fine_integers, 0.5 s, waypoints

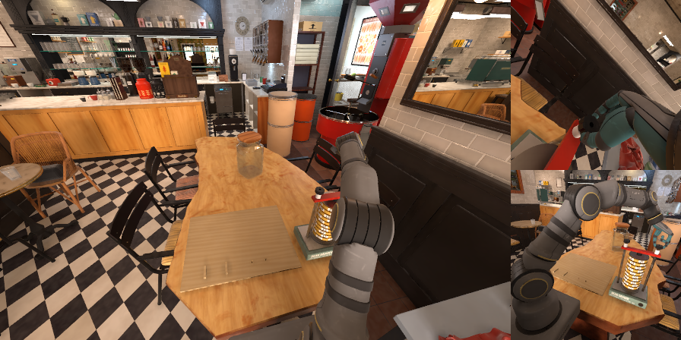R 474 -358 362, 3 -1 -100, -5 -100 1, 16, tips 13 19 104, 13 57 106, 5 37 53. Base. Camera 26 141 789, 81 -17 -56, -20 -98 0
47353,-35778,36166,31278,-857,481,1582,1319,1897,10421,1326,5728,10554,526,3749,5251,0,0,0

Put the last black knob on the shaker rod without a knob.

47379,-35772,36088,31287,-874,479,2116,1289,1563,10448,1296,6040,10586,526,3751,5242,21,-11,0
